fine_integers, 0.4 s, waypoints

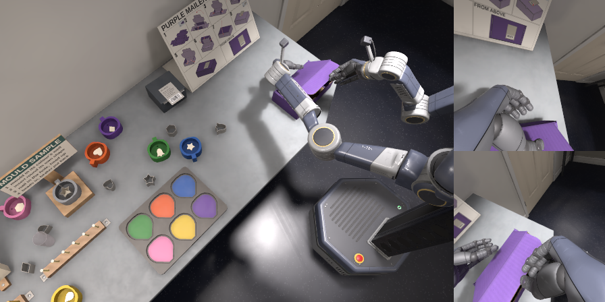R 516 -22 183, 49 53 -69, 30 -85 -43, 3, tips 15 38 124, 21 56 125, 4 56 125, -13 57 121, -28 59 109. L 677 -16 108, -31 -82 -48, -85 1 53, 50, tips 15 -14 124, 21 -79 125, 4 -80 125, -12 -80 121, -27 -82 109. Base. Camera 279 775 1183, 28 -29 -92, -71 -70 1
51624,-2191,18332,-24816,-2180,-7888,328,1525,3770,12422,2071,5606,12522,410,5590,12512,-1276,5678,12141,-2756,5889,10931,67709,-1634,10842,16784,-12513,3411,5035,1489,-1393,12445,2102,-7883,12511,365,-7971,12519,-1249,-7967,12140,-2718,-8189,10895,0,0,0

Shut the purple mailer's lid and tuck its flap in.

51624,-2191,17732,-25044,-2194,-8656,395,1532,3750,12427,2072,5754,12565,412,5587,12515,-1278,5671,12142,-2796,5856,10933,66295,-1627,10242,16836,-12455,3274,5024,1495,-1402,12446,2099,-7888,12508,369,-7975,12515,-1235,-8027,12150,-2711,-8194,10892,9,40,0
